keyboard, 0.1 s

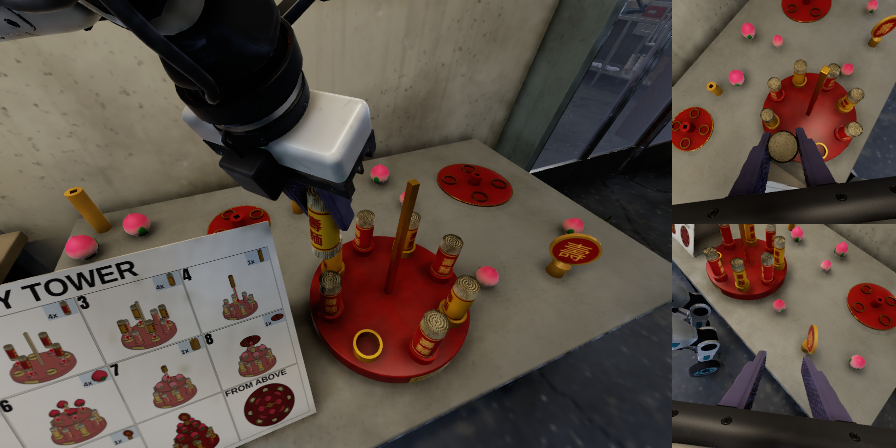R 538 260 235, -50 82 28, 49 0 87, 52. L -10 215 245, 22 89 40, 87 0 -49, 35. Base. Head 0 44. Camera 491, 0 69 72, 100 0 0

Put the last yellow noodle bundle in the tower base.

L> d15 f8 s14 q1 x34
